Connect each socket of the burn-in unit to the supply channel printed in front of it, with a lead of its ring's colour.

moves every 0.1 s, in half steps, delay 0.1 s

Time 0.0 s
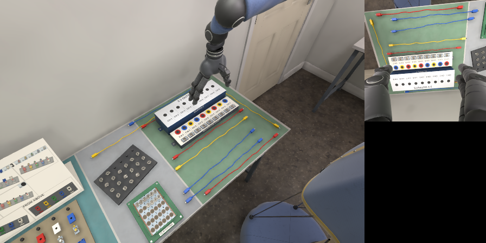C552 R527655409499600500413499451152t500408677i515590678m485590678e630543438

R500498498
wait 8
R500494496t500501500i500499500m500499500
R500478496t500509500i500491500m500491500e502476484
R500466496t500512500i500488500m500488500e505454470
R500472494t500511499i500489499m500489499e503468478
Rt500508499i500490499m500490499
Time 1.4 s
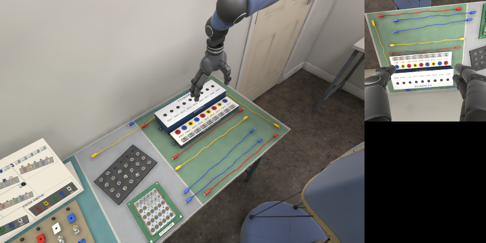C552 R527650409499600500413500451139t500418677i515580679m485580679e631537435

Rt500507500i500489500m500489500
R498500500t500506500i500488500m500488500
Rt500506500i500488500m500488500
Rt500507500i500488500m500488500
R500496494t500508500i500488500m500488500
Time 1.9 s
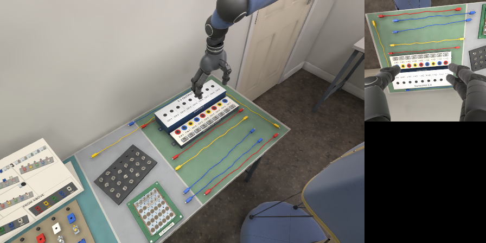C552 R527650409499600500413499451112t500429677i515563678m485563678e632536434

R500494494t500508500i500488500m500488500
Rt500509500i500488499m500488499
Rt500509500i500488493m500488493
Rt500510500i500488488m500488488
Rt500510500i500487484m500487484
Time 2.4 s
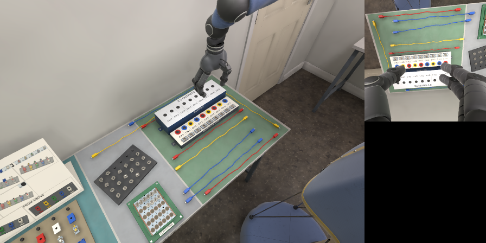C552 R527650409499600500413499451080t500442677i515544674m485544674e632536434

Rt500510499i500489488m500489488
Rt500512492i500489494m500489494
R500492496t500512486i500490498m500490498e496496500
R500482496t500512484i500494500m500494500e496486500
R500472496t500511489i500495500m500495500e496478500
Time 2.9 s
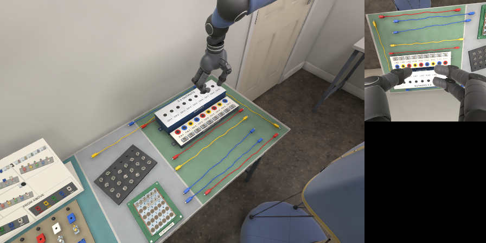C552 R527648409499600500413499451044t500460667i515526660m485526660e632535433

R500464496t500508495i500496500m500496500e496470500
R498456496t500507499i500496500m500496500e496464500
R498448498t500505500e498458500
R500448498t500506500e498458500
R500450496t500503499i500499499m500499499e498458500
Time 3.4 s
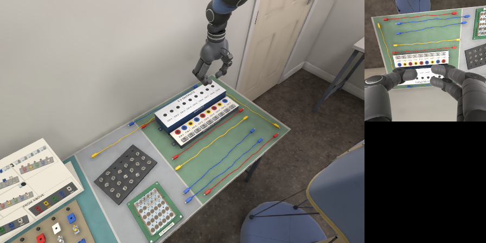C552 R527637409499600500413499451027t500472659i515521660m485521660e632525433

R500456496t500506498i500496498m500496498e496462500
R500458496t500508496i500493497m500493497e496464500
R500460498t500501500i500500501m500500501e496466502
R500458498t500502500i500499500m500499500e496464502
R498456496t500498503i500504502m500504502e496462500
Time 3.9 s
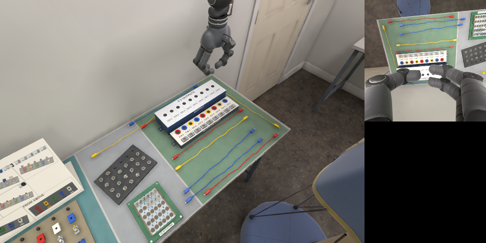C552 R527625409500600500413500451016t500479657i515517659m485517659e632513433

R498458496i500503501m500503501e496464500
R500458496t500499501e496464500
R500458496e496464502
R500458496e496464502
R500458498e496464502
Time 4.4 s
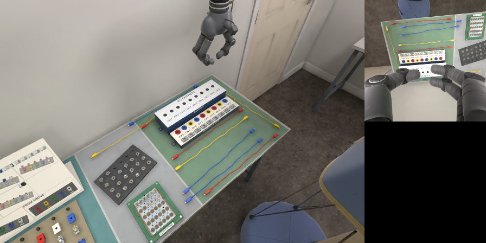C552 R527614409499600500413499451020t500478659i515520660m485520660e632502433

R500458498e496462500
R500456496e496462500
R500458496e496464500
R500458496e496464500
R500458496e496464500
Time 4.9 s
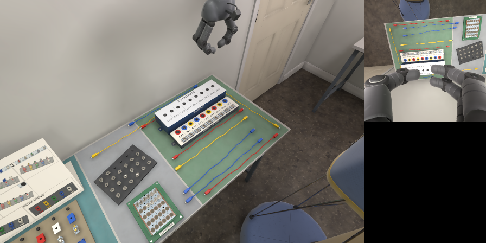C552 R527603409500600500413500451020t500478659i515521660m485521660e632490433

R498458496e496466502
R498460496e496466502
R500464496e496466502
R500472496e494472504
R500482496e494484504
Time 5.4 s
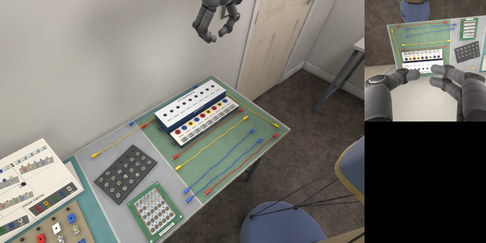C552 R527592409499600500413499451020t500478659i515521660m485521660e632480433

hold
hold
R500496498
hold
hold
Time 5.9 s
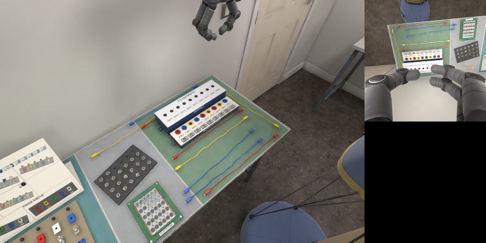C552 R527591409499600500413499451020t500478659i515521660m485521660e632477433

hold
B500502505
B500507515
B499511526
B499515536
B498520545
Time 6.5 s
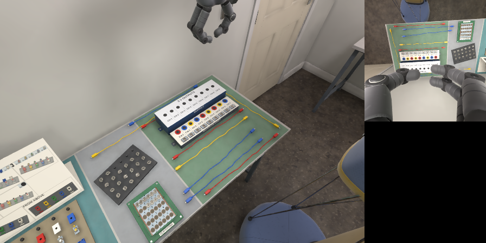C552 R520591402499600499415499448020t500478659i515521660m485521660e623477431

B498524554
B498527561
B497529567
B496531573
B496533576
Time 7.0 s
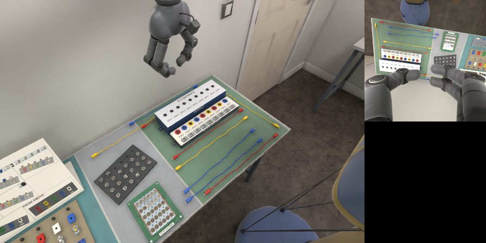C552 R489591362500600500428499431020t500478659i515521660m485521660e584477412

B496533577
B496533578
B496533577
B497533575
B497531570
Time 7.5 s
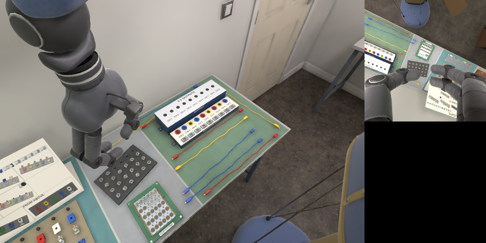C552 R463591298500600500451500413020t500478659i515521660m485521660e540477374

B497527564
B498524557
B498521549
B498518540
B499513530
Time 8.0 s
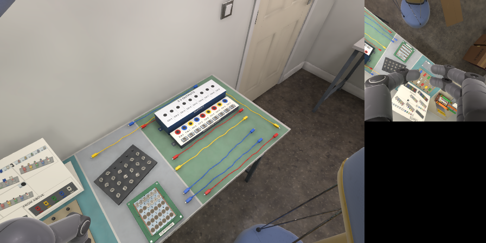C552 R456591243500600500473500404020t500478659i515521660m485521660e513477335

B500508520
B500504509
hold
hold
hold
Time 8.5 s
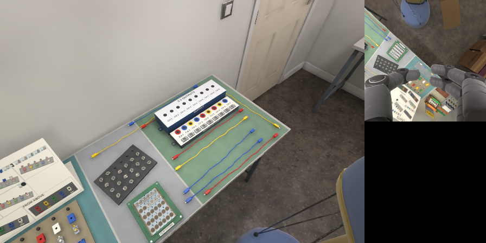C552 R456591227500600500479500402020t500478659i515521660m485521660e507477323

hold
hold
R513512518
R523524545
R534536573
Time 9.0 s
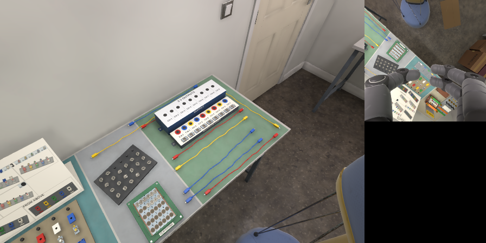C552 R457592230500600500479500402020t500478659i515521660m485521660e507477325

R543544591e505518588
R549548601e511520598
R551550605e515524602
R551552605e519528603
R551550603e523528599
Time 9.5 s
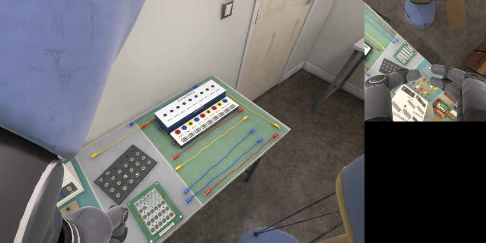C552 R468605255499600499479499402020t500478659i515521660m485521660e509482351

R551552605e527530599
R551550607e531532597
R551550607e537532599
R551550607502498500500e541534597
R551550605504492500500e543532589
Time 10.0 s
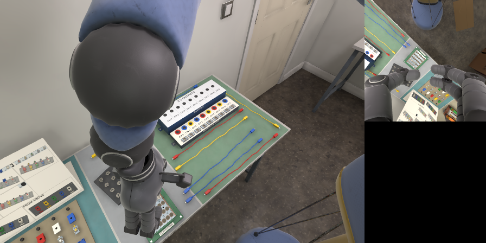C552 R482620285499600499479499402020t500478659i515521660m485521660e518490379

R551550605506482502500e546528581
R551548603510468504500e546522575
R551548603512454504500e544524565
R551550605518442503500e538522555
R553552605522432503500e533524547
